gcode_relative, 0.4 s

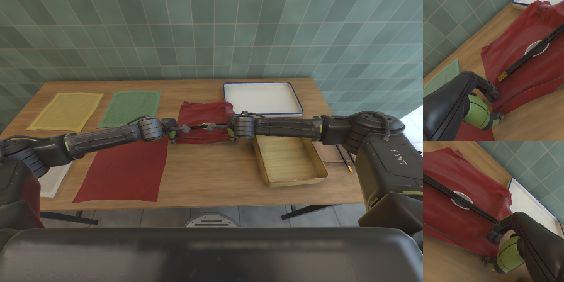R 493 -88 15, 1 -1 -100, 100 1 1, 31, tips 15 18 124, 24 64 125, 6 64 125, -10 40 66, -22 39 60. L 479 162 15, 0 -4 -100, -100 0 0, 24, tips 15 -24 125, 24 -62 126, 6 -65 125, -10 -40 66, -21 -39 60. Base. Head 0 57. Camera 91 0 585, 54 0 -84, 0 -100 0

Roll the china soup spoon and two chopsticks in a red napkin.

T1 G91 G1 X0.0 Y0.0 Z0.0 A0.0 B0.0 C0.0 S22.9
T1 M100 (index) 0.0 -5.5 0.1
T1 M100 (middle) 0.0 -5.1 0.1
T2 G91 G1 X0.0 Y-0.4 Z0.2 A0.0 B0.0 C0.0 S8.4
T2 M100 (thumb) 0.6 -6.4 0.2
T2 M100 (index) 0.1 7.3 0.1
T2 M100 (middle) 0.0 6.3 -0.7
